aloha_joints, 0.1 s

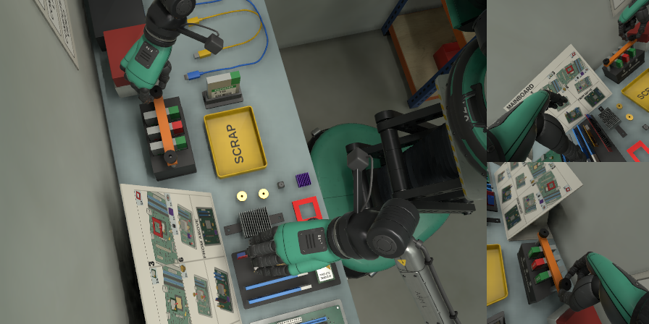R joints 83 27 -59 55 80 -68 -25, 686 -156 142, -1 -1 -100, 71 71 -1, 10, tips 16 29 124, 15 65 125, 7 45 63, -10 42 57, -22 42 51. L joints 78 56 -49 123 61 -97 55, 483 185 246, 0 0 -100, -100 0 0, 96, tips 15 12 123, 21 -106 124, 4 -106 125, -12 -107 122, -28 -104 102. Torso joints 240. Base. Camera 612 240 1026, -9 -25 -96, -99 14 6
[1.355, 0.984, -0.859, 2.155, 1.067, -1.685, 0.952, 1.00, 0.015, 0.012, 0.123, 0.021, -0.106, 0.124, 0.004, -0.106, 0.125, -0.012, -0.107, 0.122, -0.028, -0.104, 0.102, 1.443, 0.476, -1.025, 0.960, 1.389, -1.188, -0.437, 0.11, 0.016, 0.029, 0.124, 0.015, 0.065, 0.125, 0.007, 0.045, 0.063, -0.010, 0.042, 0.057, -0.022, 0.042, 0.051, 0.240, 0.000, 0.000, 0.000]

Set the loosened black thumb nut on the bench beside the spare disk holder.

[1.356, 0.982, -0.860, 2.153, 1.067, -1.686, 0.952, 1.00, 0.015, 0.012, 0.123, 0.021, -0.106, 0.124, 0.004, -0.106, 0.125, -0.012, -0.107, 0.122, -0.028, -0.104, 0.102, 1.492, 0.367, -0.970, 0.698, 1.521, -1.305, -0.855, 0.00, 0.016, 0.042, 0.120, 0.017, 0.053, 0.121, 0.007, 0.045, 0.063, -0.011, 0.042, 0.057, -0.021, 0.041, 0.052, 0.240, 0.000, 0.000, 0.000]
